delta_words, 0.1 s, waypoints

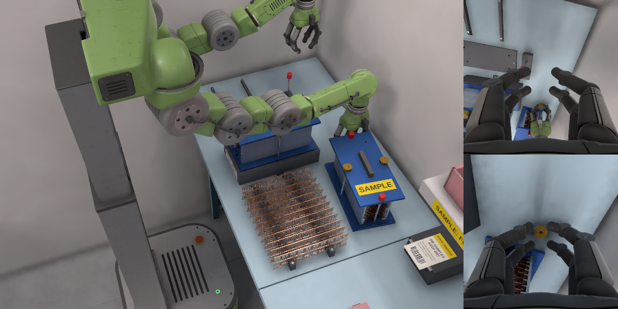R 354 1244 1116, 0 100 0, 83 0 55, 21, tips 18 -18 147, 18 18 146, -18 18 146, -18 -18 147. L 204 1042 1375, 0 100 -1, 88 0 48, 32, tips 19 24 147, 18 -24 146, -18 -24 146, -18 23 147. Base. Camera 1278, -2 76 65, 100 3 0

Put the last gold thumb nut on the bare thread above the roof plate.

R down 18 tipaway 0t500499500i500499500m500499500r500501500 L left 1 tipaway 0 close 1t500500500i500500500m500500500r500500500 B500500500
